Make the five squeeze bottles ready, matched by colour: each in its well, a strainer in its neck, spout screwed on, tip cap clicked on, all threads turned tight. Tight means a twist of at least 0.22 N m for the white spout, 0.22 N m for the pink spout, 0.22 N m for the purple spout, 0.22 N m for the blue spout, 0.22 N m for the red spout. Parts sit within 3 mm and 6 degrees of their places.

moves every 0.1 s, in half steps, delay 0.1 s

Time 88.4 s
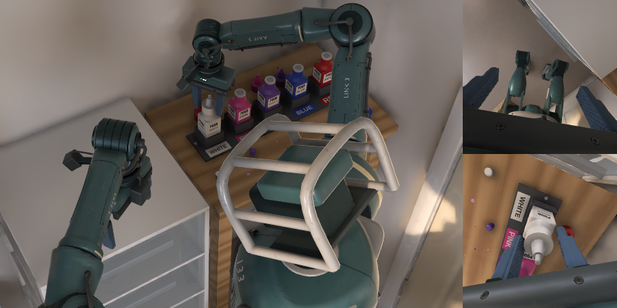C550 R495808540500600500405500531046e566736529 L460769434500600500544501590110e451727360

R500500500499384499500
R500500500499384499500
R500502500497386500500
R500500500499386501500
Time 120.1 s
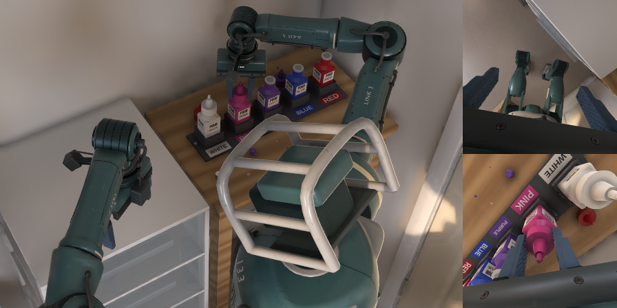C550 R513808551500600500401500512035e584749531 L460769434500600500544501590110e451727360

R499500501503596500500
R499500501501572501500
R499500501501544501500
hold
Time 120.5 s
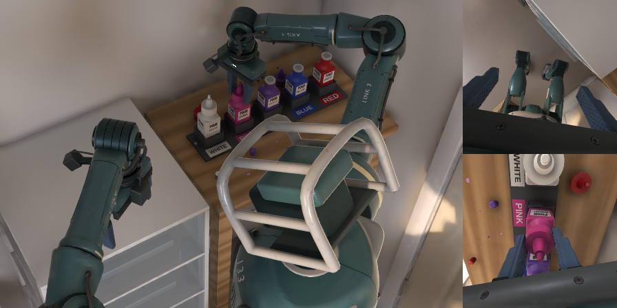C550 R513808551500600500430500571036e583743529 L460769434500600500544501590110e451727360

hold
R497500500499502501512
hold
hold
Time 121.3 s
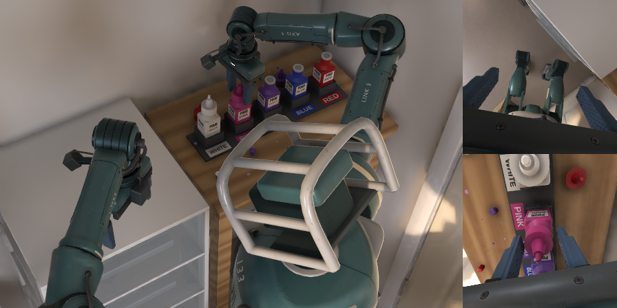C550 R512808552499600500436500577047e583742529 L460769434500600500544501590110e451727360

R500446500501484499500
R500432500499464499500
R497446500497438500500
R493472502499416499500
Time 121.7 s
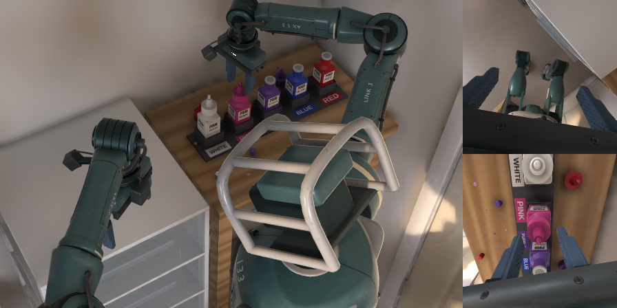C550 R512798552500600500427500568047e583740527 L460769434500600500544501590110e451727360

R489492503499406499500
R483498506500402500500
R479500507499400501500
R476500507497398500500
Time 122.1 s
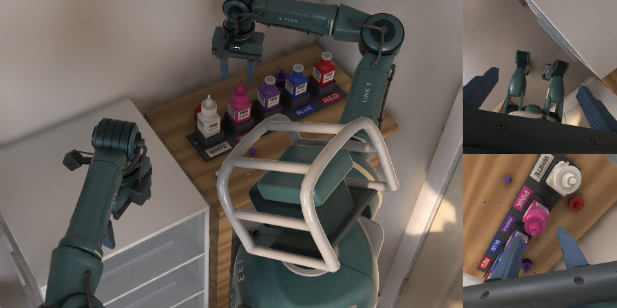C550 R510794552500600500400500510047e581742529 L460769434500600500544501590110e451727360

R475502506499398499500
R476500505500400500500
R477500506500400500500
R476500507499400501500e480512512
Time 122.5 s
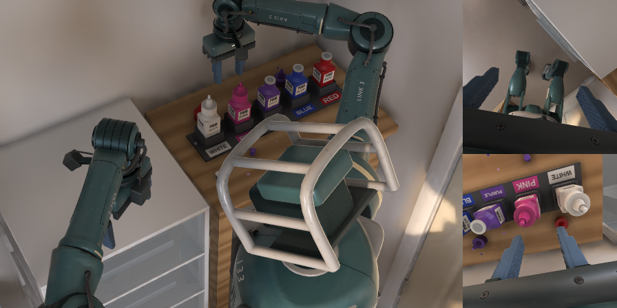C550 R505794553501600500420500440047e576743531 L460769434500600500544501590110e451727360

R476502507499400501500
R476502507499400501500
R476500507500398500500
R476504507500400500500
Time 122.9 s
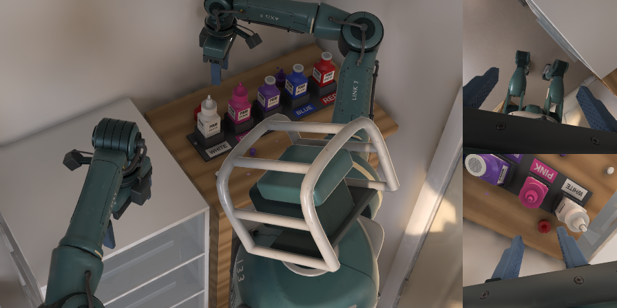C550 R500794555500600500480500402047e571744533 L460769434500600500544501590110e451727360

R476520507500400500500
R477538506497400500500
R477558506497398500500e480526514
R476576507500400500500e480534517
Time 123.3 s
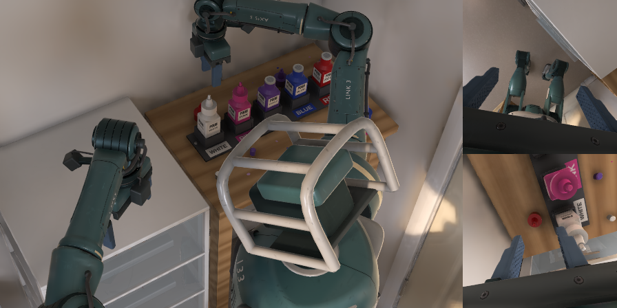C550 R495798556500600500551500414047e566746535 L460769434500600500544501590110e451727360

R479582507500404500500
R480578506499408501500
R484560504499428501500
R489540503500452500500
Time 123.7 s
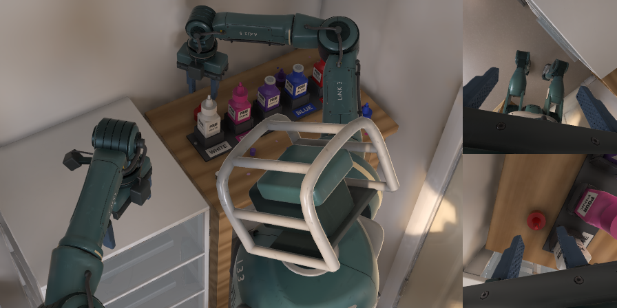C550 R490814558500600500595500468047e562752538 L460769434500600500544501590110e451727360

R493520502500474500500
hold
hold
hold
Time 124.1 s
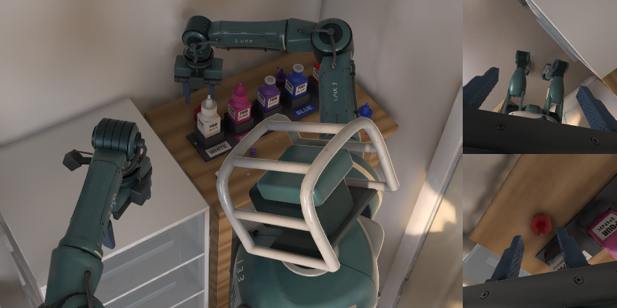C550 R489820558500600500600499491047e559754538 L460769434500600500544501590110e451727360

R503516500
R506534503
R506550503
R501554501
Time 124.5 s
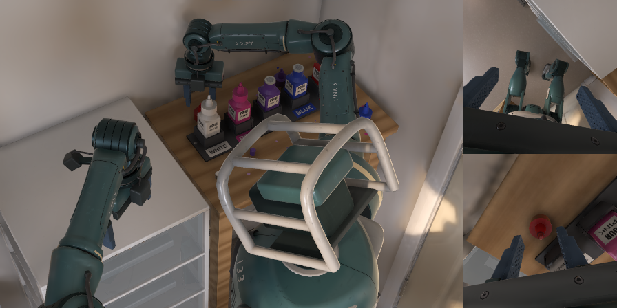C550 R489823558500600500600500491047e560755539 L460769434500600500544501590110e451727360

R500544500
R500528500
R500512500
R500504500
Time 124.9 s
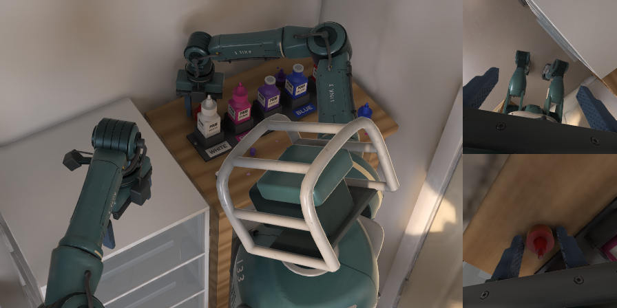C550 R489832559500600500600500490047e558757539 L460769434500600500544501590110e451727360

hold
R500500500500500500478
hold
hold
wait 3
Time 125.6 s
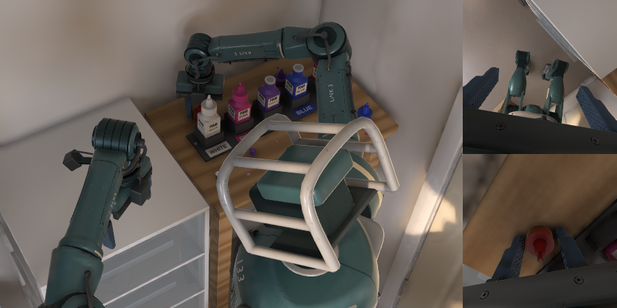C550 R489833559500600500600499490041e558757539 L460769434500600500544501590110e451727360

hold
hold
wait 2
R500488500
R503470500500498500500
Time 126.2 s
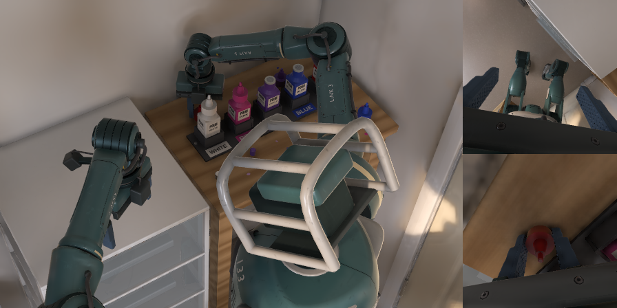C550 R489833559501600500600499490035e558757539 L460769434500600500544501590110e451727360

R513444504500492500500e527498498
R530426510500484500500e542498497
R555412521500470500500
R577408527500460500500
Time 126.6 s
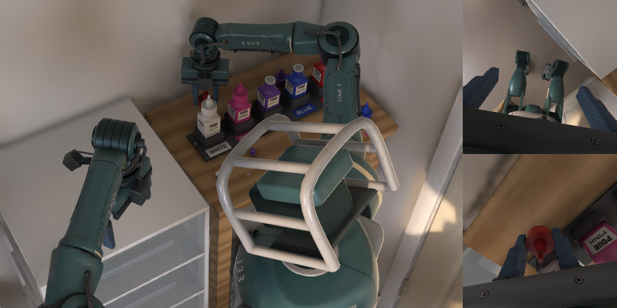C550 R494820560500600500600500499035e563756539 L460769434500600500544501590110e451727360

R591410530499458499500
R599416533500464497500
R601436534500476497500
R595458531500488497500
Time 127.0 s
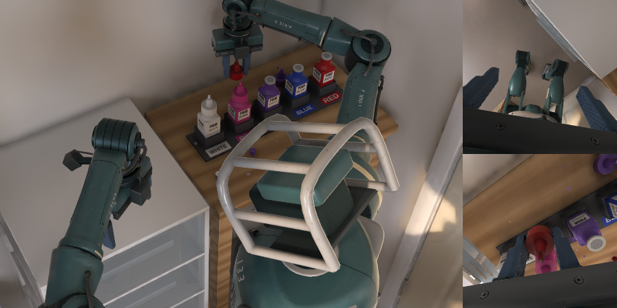C550 R513802567499600500596501527035e579760537 L460769434500600500544500590110e451727360

R570480523
R540494514
R523500508
R521500507
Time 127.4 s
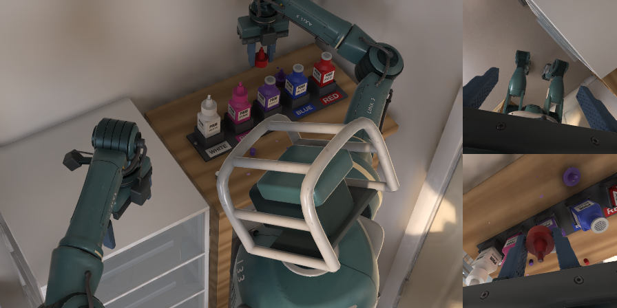C550 R525798571500600500595500530035e586768537 L460769434500600500544500590110e451727360

R521500507
R523500508
R523500508
R523500508
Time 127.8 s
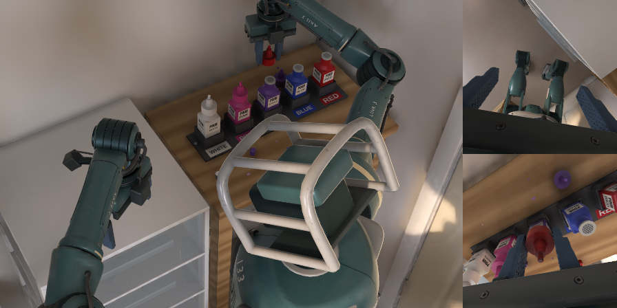C550 R530798573500600500595500530035e588772537 L460769434500600500544501590110e451727360

R521500507e508508497 Le500500500
R518498507e510500496
R517496505e508494497
R517498505e513494496
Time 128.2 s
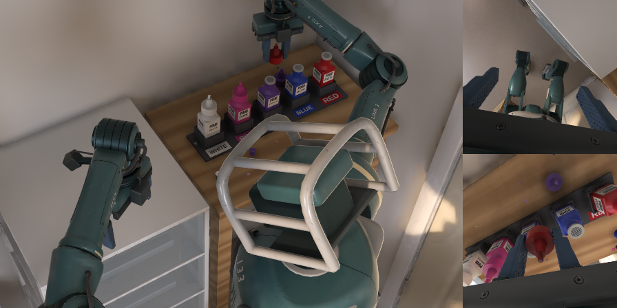C550 R534798574500600500595500530035e590774536 L460769434500600500544501590110e451727360

R517502505e514492494
R517502505
R517502505
R516500504
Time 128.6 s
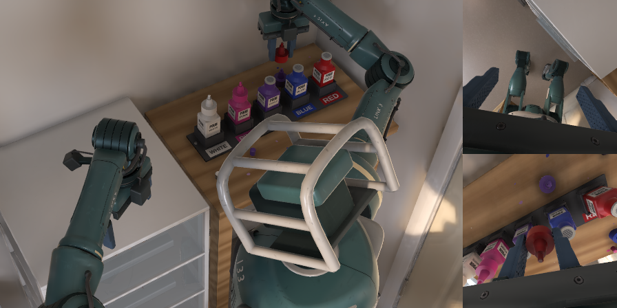C550 R537798576500600500595500530035e592772535 L460769434500600500544501590110e451727360

R514498505
R514498505
R514500505
R516500504
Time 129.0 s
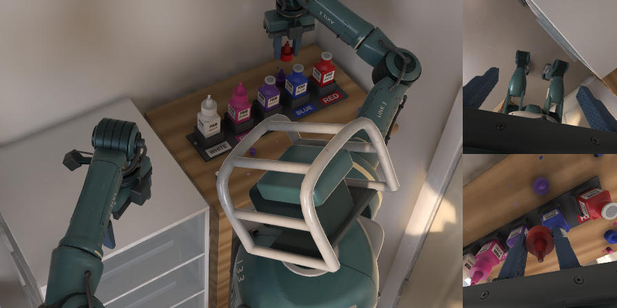C550 R540798577500600500595500530035e595768533 L460769434500600500544501590110e451727360

R514500505e510480490
R514500505e510478490
R524500507e514478486
R557498519
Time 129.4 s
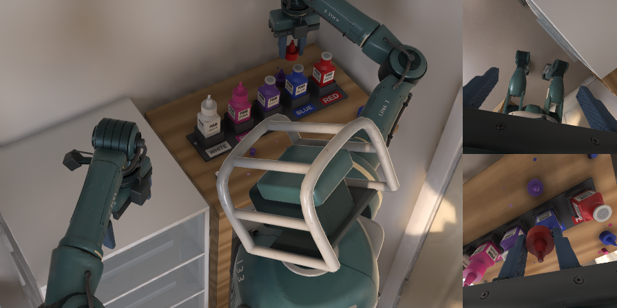C550 R543798578500600500595500530035e597764531 L460769434500600500544501590110e451727360

R585498527
R592498529
R580498524
R554498519
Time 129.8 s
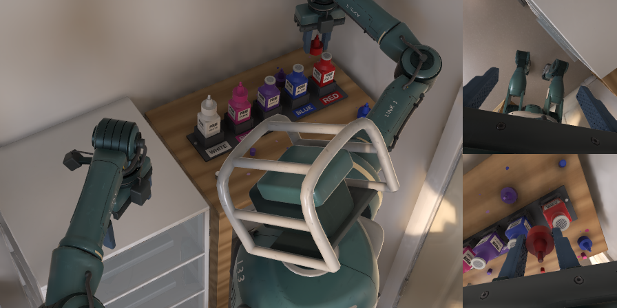C550 R560798584500600500595500530035e603759525 L460769434500600500544500590110e451727360

R533500512
R514500505
hold
hold
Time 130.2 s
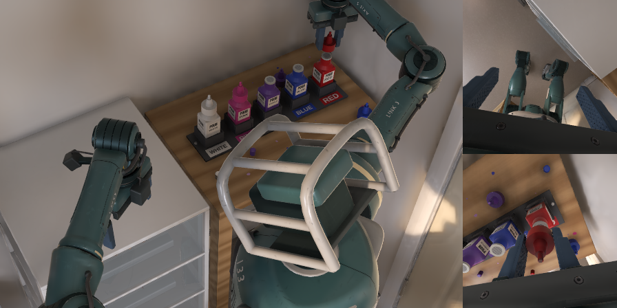C550 R566798586500600500595500530035e605758523 L460769434500600500544501590110e451727360

hold
R500512500
R501522499499500501500
R500530500
R500532500
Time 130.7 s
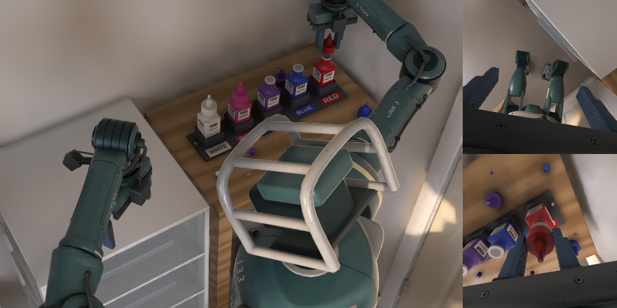C550 R566800586500600500595500530035e605758523 L460769434500600500544501590110e451727360

R500526500
R500516500
R500508500
hold
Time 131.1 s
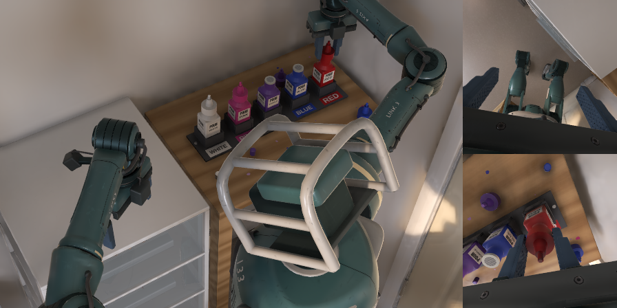C550 R566805586500600500595501530035e606759523 L460769434500600500544501590110e451727360

hold
hold
R500504500
R500510500
hold
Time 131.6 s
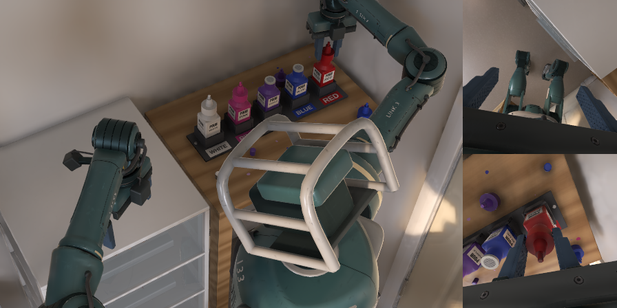C550 R566806586500600500595501530035e606759523 L460769434500600500544501590110e451727360

R500504500500502500500
R500504500499518499500
R500504500499540499500
R500504500500572500500
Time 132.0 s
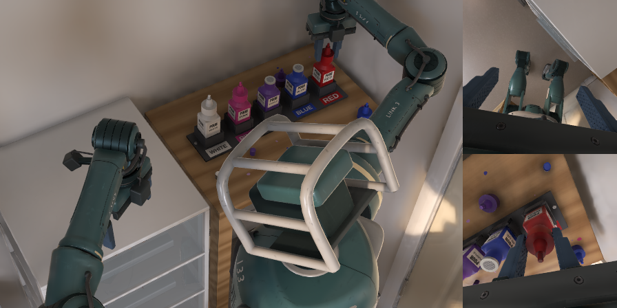C550 R566807586500600500597500526035e606759523 L460769434500600500544500590110e451727360

R501504501500598500500
R501504501500610500500
R500504500501614499500
R500504500501614499500
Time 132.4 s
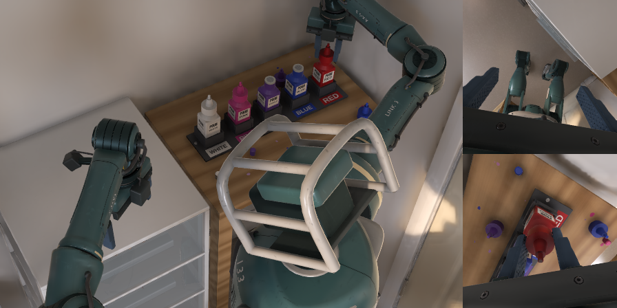C550 R566807586500600499593500463035e606757523 L460769434500600500544501590110e451727360

R499504501503616500500
R499504501503614500500e499492499
R499504501501614499500
R499504501501614499500
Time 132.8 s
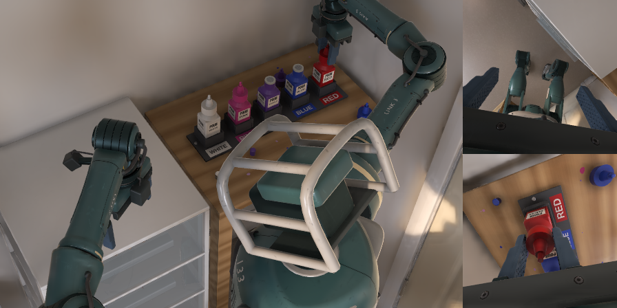C550 R566807585500600499536499407035e605754522 L460769434500600500544500590110e451727360

R500504503503614500500
R500504503503614500500
R499504504503614497500
R497504503503614497500
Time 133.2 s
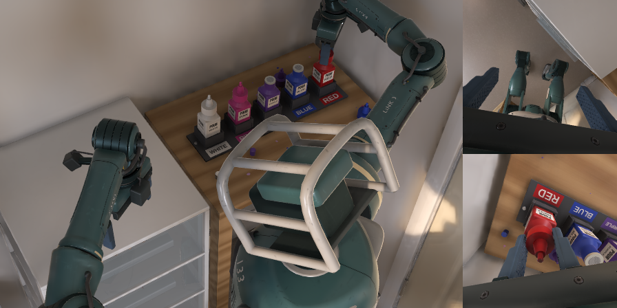C550 R566807585499600499456499410035e604750521 L460769434500600500544501590110e451727360

R500504503503614497500
R500504503503614500500
R500504503503614500500
R500504503503612497500
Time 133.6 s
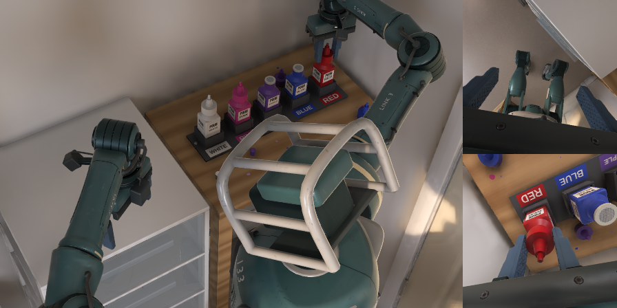C550 R566807585499600499404499472035e602746520 L460769434500600500544500590110e451727360

R499504501503612497500e486480497
R499504501501612499500
R500504503501614499500
R500504503501612499500
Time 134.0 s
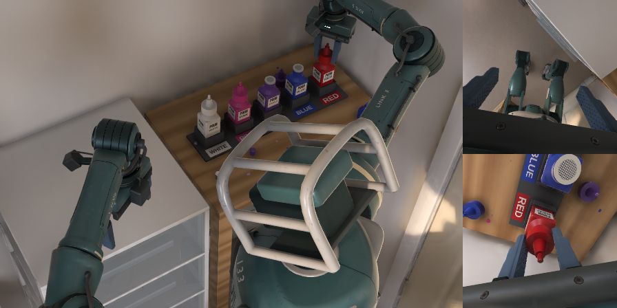C550 R566807585500600499414500552035e599741519 L460769434500600500544501590110e451727360

R500504503501614499500
R500504503503612500500
R499504501503614500500
R499504501503614500500
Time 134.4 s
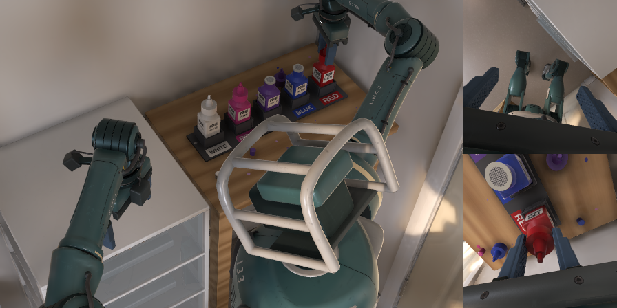C550 R566808586500600499470501595035e593735519 L460769434500600500544500590110e451727360

R499504501503610500500
R499504501500584500500
R499502501500558500500
R500502503501530501500
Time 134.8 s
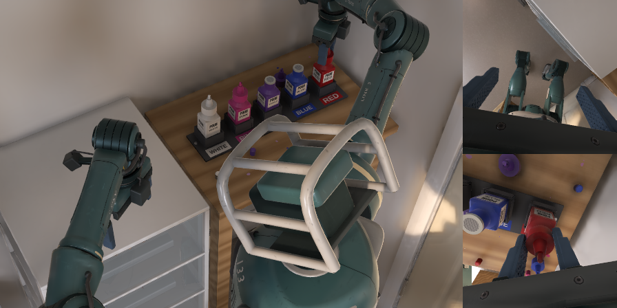C550 R566808586500600499552501586035e587730518 L460769434500600500544501590110e451727360

hold
R499502501
hold
R499502501500500500510
hold
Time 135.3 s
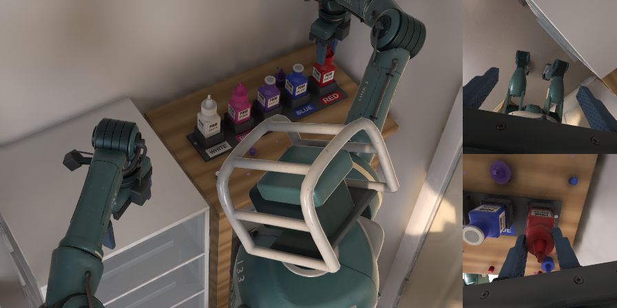C550 R566808586500600499563501578035e586729518 L460769434500600500544501590110e451727360

hold
hold
hold
hold
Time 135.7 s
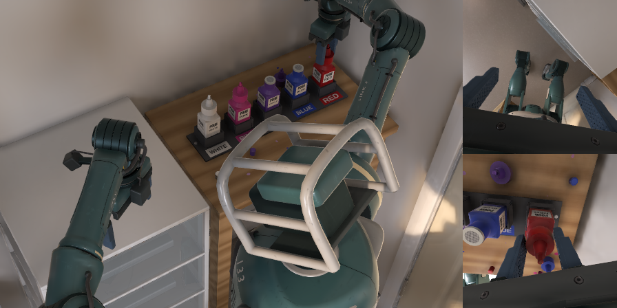C550 R566808586500600499563501578043e586729518 L460769434500600500544501590110e451727360

R500500500500494500500
R500500500500466500500
R500500500500434500500
R500500500499410501500
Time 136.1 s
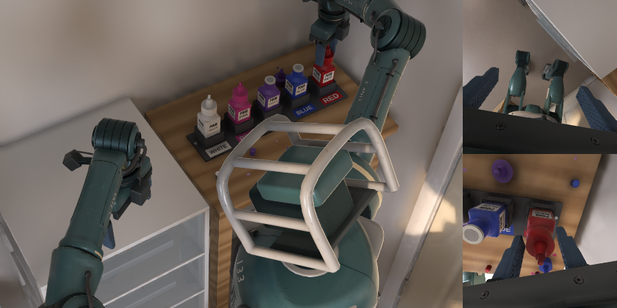C550 R566808586500600499555501584045e586730518 L460769434500600500544501590110e451727360

R503500500499394501500e538528504
R501500501500386500500
R500500500500386500500
R501500499499386499500
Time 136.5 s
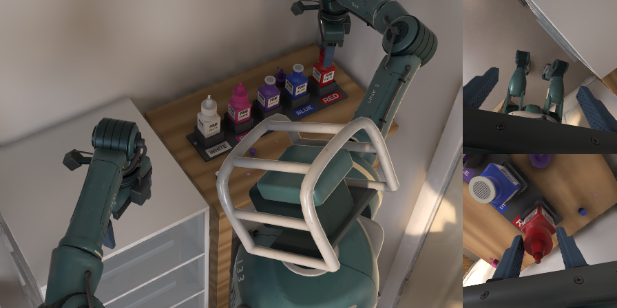C550 R566808586500600500484500599045e594735519 L460769434500600500544501590110e451727360

R500500500497386500500
R500502500497386500500
R500502500499388501500
R501500499500386500500
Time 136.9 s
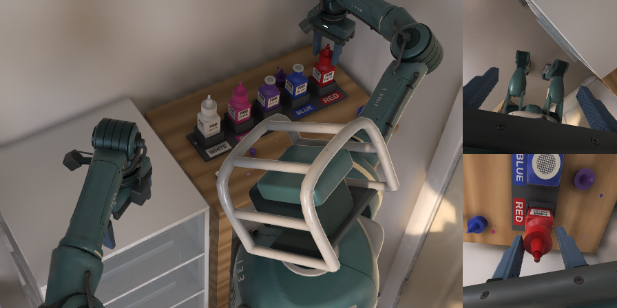C550 R566808586500600499416500555045e598741520 L460769434500600500544501590110e451727360

R500500500500386500500
R500500500497386500500
R500500500497386500500
R500500500499386501500
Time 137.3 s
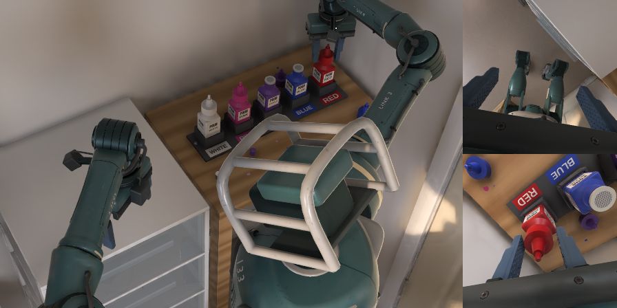C550 R566808586500600499403500475045e602746521 L460769434500600500544501590110e451727360

R501500499500386500500
R500502500500386500500
R500502500497388500500
R500500500497398500500
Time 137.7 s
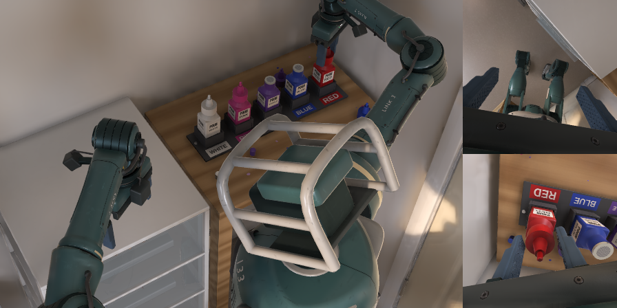C550 R566808586500600500454500411045e604750521 L460769434500600500544501590110e451727360

R500500500499416501500e507520504
R500500500500450500500
R501500501500482500500
R500500500
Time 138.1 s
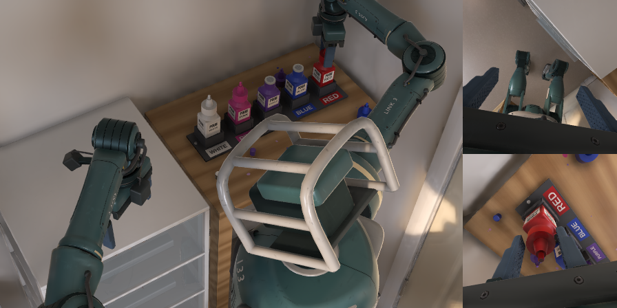C550 R566808586500600499511499401045e605754522 L460769434500600500544501590110e451727360

R500500500500500500479
hold
hold
hold
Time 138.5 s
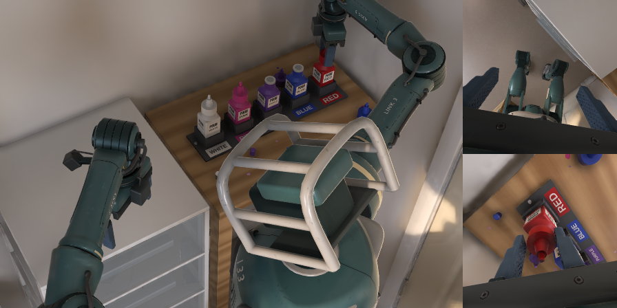C550 R566808586500600499513499401036e605754522 L460769434500600500544501590110e451727360

R500500500500506500500
R500500500500534500500
R500500500500566500500
R500500500501592499500
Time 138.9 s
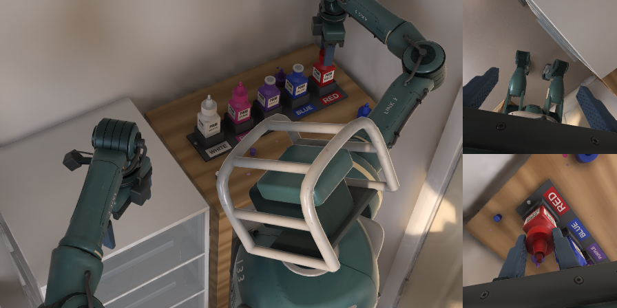C550 R566808586500600499503499400035e605753522 L460769434500600500544501590110e451727360

R500500500503606500500
R500500500503614500500
R499500501503614500500
R499500501503614500500
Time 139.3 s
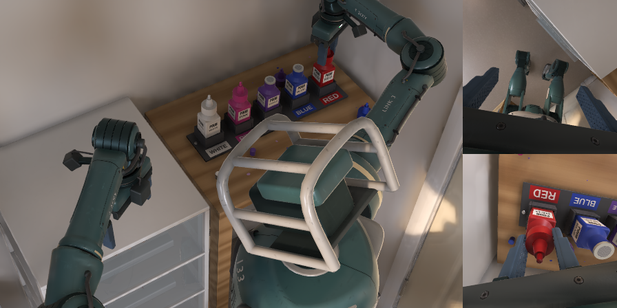C550 R566808586500600499435499424034e604749521 L460769434500600500544501590110e451727360

R499500501503614500500
R499500501503614500500
R499500501503616500500
R499500501503616500500
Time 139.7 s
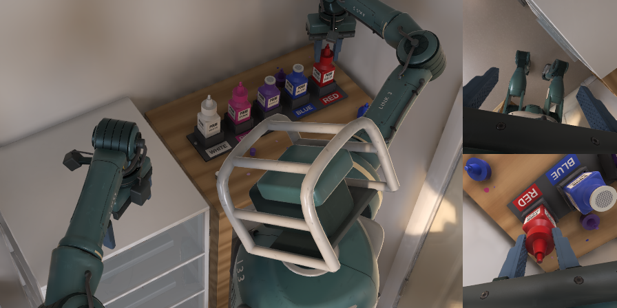C550 R566808586500600499400500497035e601745520 L460769434500600500544501590110e451727360

R499500501503614500500e487482496
R499500501503612500500
R499500501501614501500
R499500501503616500500
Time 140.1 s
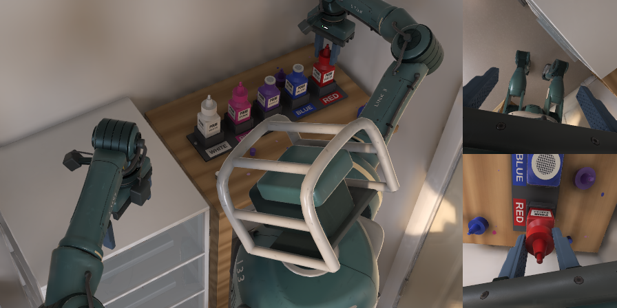C550 R566809586501600499431501572034e598740520 L460769434500600500544501590110e451727360

R499500501503614500500
R499500501503614500500
R500500503503612500500
R500500503503602500500
